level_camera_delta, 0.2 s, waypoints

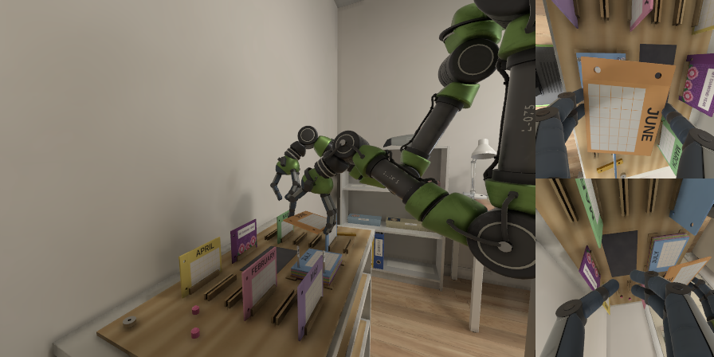R 53 162 853, -15 88 -45, 88 -8 -47, 15, tips 0 -16 145, 12 16 147, -12 16 147. L 112 205 687, -20 98 8, -81 -20 55, 99, tips 0 58 146, 12 -58 147, -12 -58 147. Base. Camera 357, 0 11 99, 100 3 0

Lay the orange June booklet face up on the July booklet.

R510509510501502509501t500500500i500500500m500500500 L512529481494492483485t500482501i500514501m500515501
